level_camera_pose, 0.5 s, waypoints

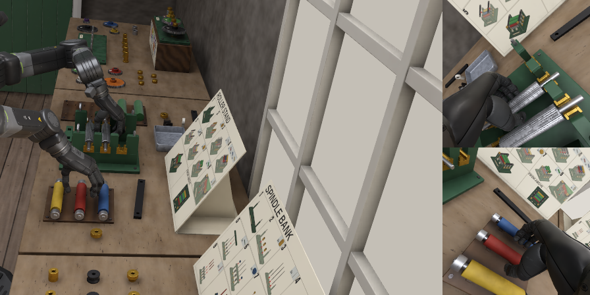R -257 865 1361, 0 100 0, 98 0 22, 50, tips 15 15 125, 21 79 126, 4 80 126, -12 80 122, -28 82 109. L -245 852 1674, -20 98 -1, -97 -20 -11, 32, tips 14 -24 124, 21 -71 125, 4 -71 125, -13 -71 122, -28 -70 109. Base. Camera 918, 7 45 89, 99 -15 0
R436716590500600500598500522050t500500500i500500500m500500500r500500500l500500500 L439713669480598499403480489032t500500500i500500500m500500500r500500500l500500500 B500500500

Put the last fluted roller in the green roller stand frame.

L439710669480598499403480489035t500503500i500498500m500499500r500499500l500496500
